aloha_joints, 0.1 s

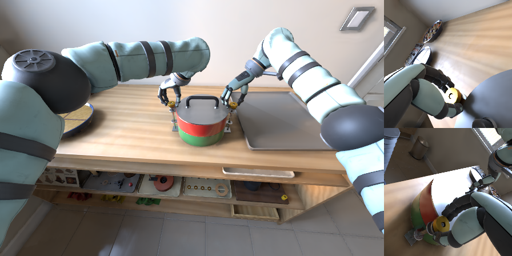R joints 101 35 -46 38 148 -123 -30, 645 -113 139, 0 0 -100, -23 97 0, 30, tips 12 18 104, 20 60 105, 6 60 105. L joints 124 32 -97 61 134 -131 167, 643 116 137, 0 0 -100, -32 -95 0, 29, tips 12 -18 105, 20 -60 105, 5 -61 105. Torso joints 150. Base. Head 4 29. Camera 219 6 414, 72 6 -69, 7 -100 -2
[2.156, 0.567, -1.695, 1.073, 2.332, -2.285, 2.913, 0.36, 0.012, -0.018, 0.105, 0.020, -0.060, 0.105, 0.005, -0.061, 0.105, 1.768, 0.611, -0.796, 0.666, 2.587, -2.148, -0.530, 0.37, 0.012, 0.018, 0.104, 0.020, 0.060, 0.105, 0.006, 0.060, 0.105, 0.150, 0.000, 0.000, 0.000, 0.068, 0.504]

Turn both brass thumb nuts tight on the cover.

[2.133, 0.619, -1.639, 1.168, 2.226, -2.232, 2.811, 0.28, 0.013, -0.022, 0.105, 0.020, -0.058, 0.105, 0.005, -0.058, 0.105, 1.718, 0.678, -0.796, 0.823, 2.507, -2.004, -0.435, 0.28, 0.012, 0.020, 0.104, 0.020, 0.056, 0.105, 0.006, 0.056, 0.105, 0.150, 0.000, 0.000, 0.000, 0.068, 0.506]
